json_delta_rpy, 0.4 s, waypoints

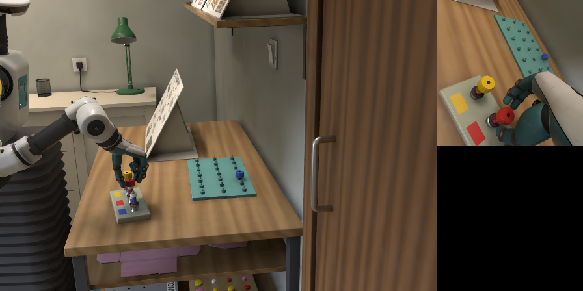R 503 -393 84, 0 0 -100, 71 70 0, 34, tips 14 22 125, 24 71 125, 7 71 125, -10 40 66, -21 39 59. Base. Camera 730 -1701 594, 2 95 -30, 100 -3 -3

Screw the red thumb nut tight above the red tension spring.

{"arm": {"position": {"x": -0.6, "y": 0.1, "z": 0.4}, "rotation": {"roll": 0.1, "pitch": 0.1, "yaw": -0.3}, "grip": 0.24, "thumb": {"thumb_x": 1.0, "thumb_y": 7.0, "thumb_z": 0.0}, "index": {"index_x": 0.0, "index_y": -4.0, "index_z": 0.0}, "middle": {"middle_x": 0.0, "middle_y": -5.0, "middle_z": 0.0}, "ring": {"ring_x": 0.0, "ring_y": -0.1, "ring_z": -0.7}, "little": {"little_x": 0.0, "little_y": 0.1, "little_z": 0.6}}}
